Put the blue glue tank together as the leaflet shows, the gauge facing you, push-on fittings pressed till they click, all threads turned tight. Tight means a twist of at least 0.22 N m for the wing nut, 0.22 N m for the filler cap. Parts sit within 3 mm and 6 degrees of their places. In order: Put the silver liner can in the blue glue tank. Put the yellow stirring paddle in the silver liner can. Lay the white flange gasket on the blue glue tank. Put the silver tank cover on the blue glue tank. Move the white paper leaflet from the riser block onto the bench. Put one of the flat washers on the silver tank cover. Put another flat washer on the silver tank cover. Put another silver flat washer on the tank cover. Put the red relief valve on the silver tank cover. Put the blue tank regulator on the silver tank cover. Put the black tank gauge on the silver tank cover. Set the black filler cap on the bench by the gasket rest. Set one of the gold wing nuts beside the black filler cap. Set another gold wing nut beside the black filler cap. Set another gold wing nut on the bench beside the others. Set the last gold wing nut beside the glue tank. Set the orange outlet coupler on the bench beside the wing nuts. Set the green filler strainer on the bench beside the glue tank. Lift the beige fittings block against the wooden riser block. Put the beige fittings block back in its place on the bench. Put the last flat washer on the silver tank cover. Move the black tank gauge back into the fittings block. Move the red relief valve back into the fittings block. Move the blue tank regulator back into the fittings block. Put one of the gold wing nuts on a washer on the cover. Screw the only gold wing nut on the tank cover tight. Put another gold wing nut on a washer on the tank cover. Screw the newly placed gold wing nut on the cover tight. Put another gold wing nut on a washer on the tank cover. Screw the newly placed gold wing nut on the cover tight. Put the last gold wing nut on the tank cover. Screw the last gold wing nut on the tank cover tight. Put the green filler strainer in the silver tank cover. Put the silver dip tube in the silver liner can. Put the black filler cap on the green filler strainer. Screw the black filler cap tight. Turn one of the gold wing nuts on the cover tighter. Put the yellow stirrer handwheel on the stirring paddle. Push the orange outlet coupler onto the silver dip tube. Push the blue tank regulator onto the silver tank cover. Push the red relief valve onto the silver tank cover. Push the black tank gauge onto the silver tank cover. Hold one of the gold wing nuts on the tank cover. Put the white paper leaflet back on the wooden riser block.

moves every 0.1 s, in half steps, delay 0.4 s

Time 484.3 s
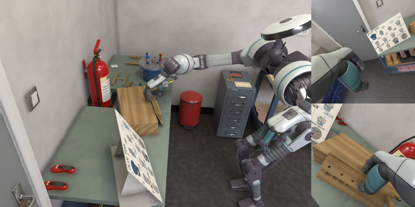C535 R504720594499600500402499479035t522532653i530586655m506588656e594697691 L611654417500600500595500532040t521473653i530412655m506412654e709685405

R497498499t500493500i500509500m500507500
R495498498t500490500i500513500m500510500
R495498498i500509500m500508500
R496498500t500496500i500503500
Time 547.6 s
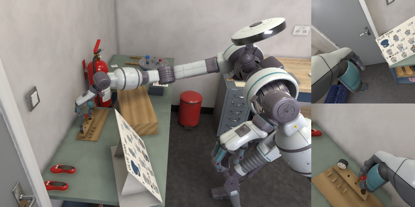C535 R400728554500600500402500481012t521541653i534573654m509574655e524689617 L564654395500600500595500532040t521473653i530412655m506412654e663685383

R499502503
R499506503
R499506503
R498506501
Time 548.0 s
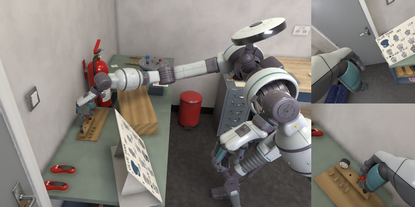C535 R401729553500600500402500481012t521541653i534573654m509574655e524690618 L564654395500600500595500532040t521473653i530412655m506412654e663685383

R498504501
R498506501
R498508501
R496508502
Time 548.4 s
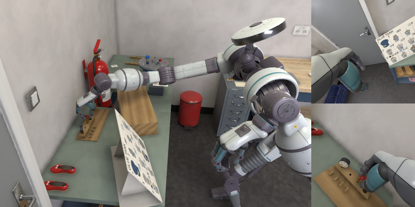C535 R401729554500600500402500481012t521541653i534573654m509574655e524691618 L564654395500600500595500532040t521473653i530412655m506412654e663685383

R498506501
R500502500
Rt500509498i499496499m500495498
hold
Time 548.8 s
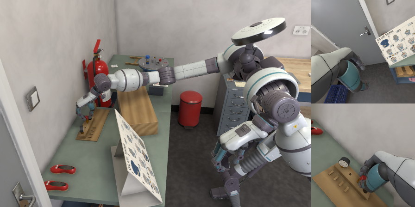C535 R401731554500600500402500481012t521541653i534573654m509574655e524691618 L564654395500600500595500532040t521473653i530412655m506412654e663685383

R500500500
hold
hold
R500504500
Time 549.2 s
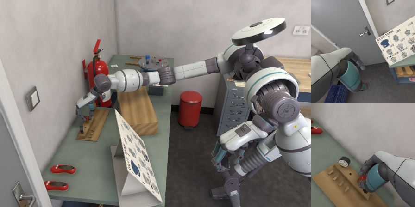C535 R400732554500600500402500481013t521541653i534573655m509574655e524691618 L564654395500600500595500532040t521473653i530412655m506412654e663685383

R500508500
R500512500
R500510500
R500510500
R500500500t501511497i499495498m499494498
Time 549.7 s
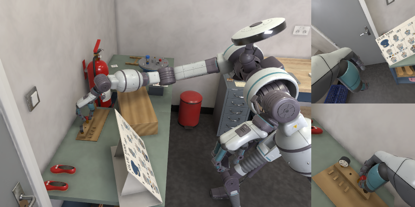C535 R400732554500600500402500481013t521541653i534573655m509574655e524691618 L564654395500600500595500532040t521473653i530412655m506412654e663685383

hold
R498500501
hold
hold
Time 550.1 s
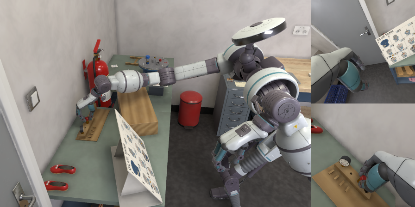C535 R401733554500600500402500481013t521541653i534573655m509574655e525692617 L565654395500600500595500532040t521473653i530412655m506412654e663685383

hold
Rt500506499i499498500m500497499
Rt500499500i500499500m500499500
Ri500501500m500501500
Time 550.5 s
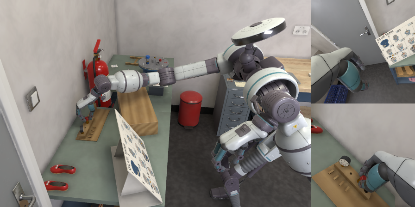C535 R400733554500600500402500481012t521541653i534572654m509574655e525692617 L564654395500600500595500532040t521473653i530412655m506412654e663685383

hold
Rt500500499i500502500m500502500
Rt500499500
Rt500496500i500504500m500505500
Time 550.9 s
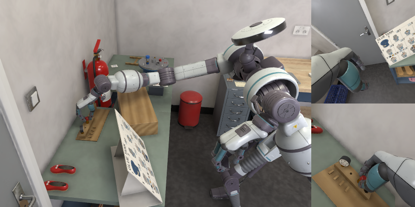C535 R401733554500600500402500481014t521539654i534573655m509575655e525692617 L564654395500600500595500532040t521473653i530412655m506412654e663685383

Rt500496500i500504499
Rt500498500i500504500
Rm500501500
R501486502t500501500m500499499
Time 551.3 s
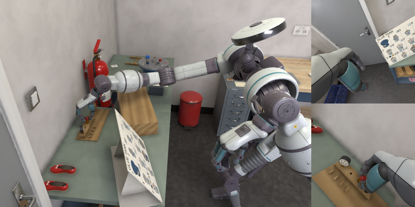C535 R400733554500600500402500481017t521539653i534575655m509576655e525692617 L564654395500600500595500532040t521473653i530412655m506412654e663685383

R502462504
R511442517500502500500t500497500i499503500m500503500
R528438539500504500500t500494500i499507500m500507500
R545444565500506500500t500493500i500507500m500507500
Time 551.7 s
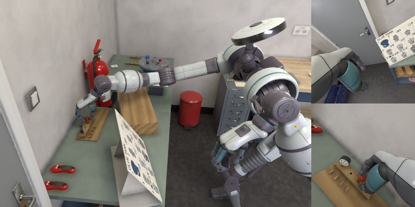C535 R401733554500600500402500481024t521536653i534579655m509580655e525692617 L564654395500600500595500532040t521473653i530412655m506412654e663685383

R556450581499506498500i500505500
R560454588499506498500e532506599
R563460591501508497500e536502599
R563462591501508497500
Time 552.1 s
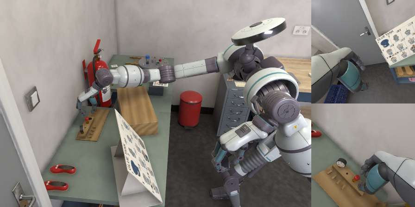C535 R404722559499600500402499483031t521532653i533584655m509584655e525690623 L564654395500600500595500532040t521473653i530412655m506412654e663685383

R562462592501508497500
R561464594501510497500
R559464595499512498500
R559464595499512498500
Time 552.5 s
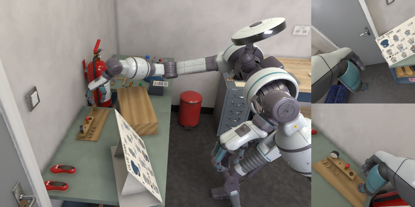C535 R415714575499600500401499487038t521529653i534587655m509587654e531692642 L564654395500600500595500532040t521473653i530412655m506412654e663685383

R559464595501514497500e545484578
R558464594501514497500e547480577
R558464594499516498500
R557464596499516498500
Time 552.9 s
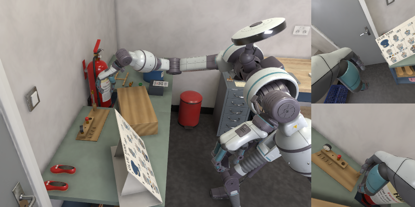C535 R427706593499600500400499494038t521529653i534587655m509587654e540693660 L564654395500600500595500532040t521473653i530412655m506412654e663685383

R557464599501516497500
R556466597501516497500
R556466597501518497500
R556466597499518498500e561468562
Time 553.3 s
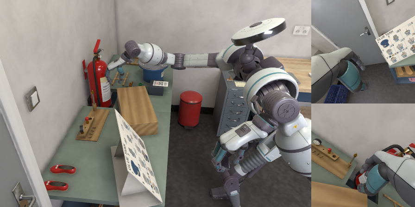C535 R441698614499600500400499505038t521529653i534587655m509587654e550690676 L564654395500600500595500532040t521473653i530412655m506412654e663685383

R556466597499516498500
R554466598499516498500
R554468598501516497500
R552470599502516499500
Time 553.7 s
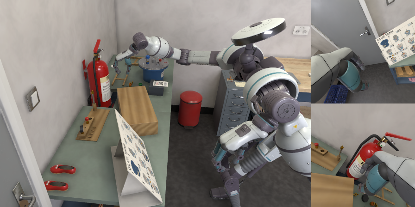C535 R452690634499600500402499517038t521529653i534587655m509587654e562687689 L564654395500600500595500532040t521473653i530412655m506412654e663685383

R552470599502514499500
R553472601499512498500
R553474601499512498500e581448547
R553478601500512500500e586444544
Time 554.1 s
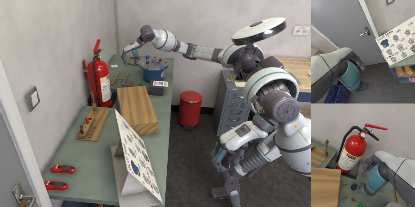C535 R462685652500600500404500527038t521529653i534587655m509587654e576680701 L564654395500600500595500532040t521473653i530412655m506412654e663685383

R551480602502510499500e591436541
R550484603500508500500
R550490603500508500500
R550500603500508500500
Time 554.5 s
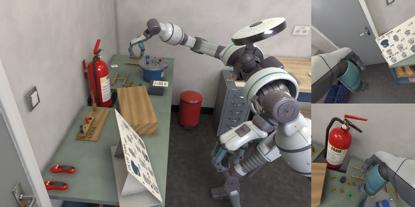C535 R474679675500600500407500537038t521529653i534587655m509587654e592671711 L564654395500600500595500532040t521473653i530412655m506412654e663685383

R547510602500506500500
R538524586500506500500
R526536559
R513536532
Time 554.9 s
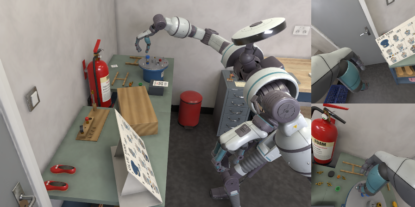C535 R483676693500600500409500542038t521529653i534587655m509587654e611657719 L564654395500600500595500532040t521473653i530412655m506412654e663685383

R505522513
hold
hold
hold
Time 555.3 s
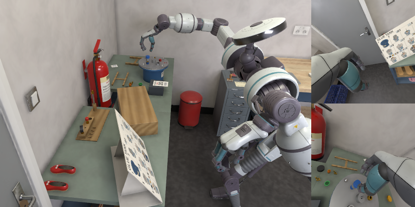C535 R491681711500600500411500546038t521529653i534587655m509587654e627638720 L565654395500600500595500532040t521473653i530412655m506412654e663685383

hold
R499518498500502500500
R499538498
R499550498e496508500
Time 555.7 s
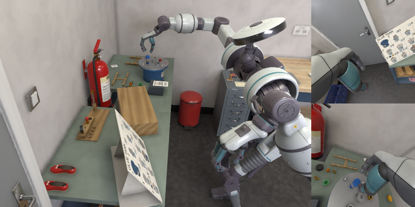C535 R492683712500600500411500546038t521529653i534587655m509587654e629635720 L564654395500600500595500532040t521473653i530412655m506412654e663685383

R498548501
R499542498
R500532500
R502518499
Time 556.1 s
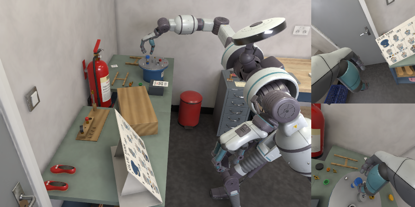C535 R492687712500600500411500546038t521529653i534587655m509587654e629635720 L564654395500600500595500532040t521473653i530412655m506412654e663685383

R500506500
hold
Rt500503500i500498500m500498500
Rt500506500i500495500m500495500
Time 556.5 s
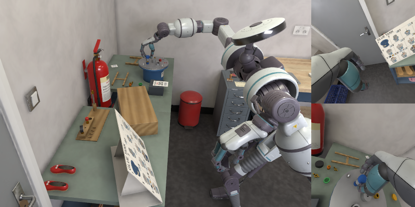C535 R491695712500600500411500547038t521529653i534587655m509587654e629636720 L564654395500600500595500532040t521473653i530412655m506412654e663685383

Ri500495500
Rt500505500i500495500m500495500
Rt500499500i500495500m500495500
Ri500495500m500495500
Ri500499500m500495500
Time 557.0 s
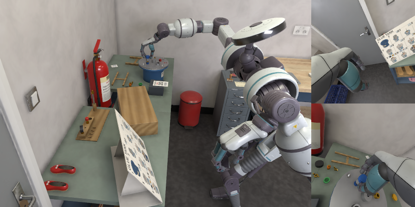C535 R491696712500600500411500546031t521533653i534584655m509584654e629636720 L564654395500600500595500532040t521473653i530412655m506412654e663685383

Ri500501500m500495500
Rt501505499i500498499m500499499
Rt501511498i499494499m500498498
Rt501516496i499492498m500495497
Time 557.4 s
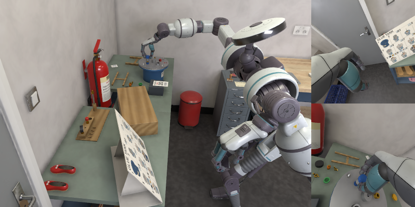C535 R491696712500600500411500546026t521532653i534579655m509578655e629636720 L564654395500600500595500532040t521473653i530412655m506412654e663685383

Rt501513497i499494498m500495498
Rt501509498i499495499m500496499
hold
hold
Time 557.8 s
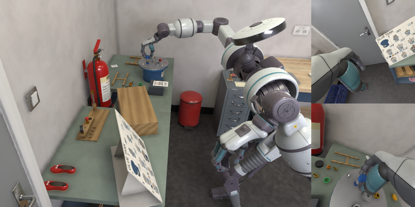C535 R491696712500600500411500546024t521533653i534578654m509578654e629636720 L564654395500600500595500532040t521473653i530412655m506412654e663685383

R500498500
R500494500
R500488500
R500486500
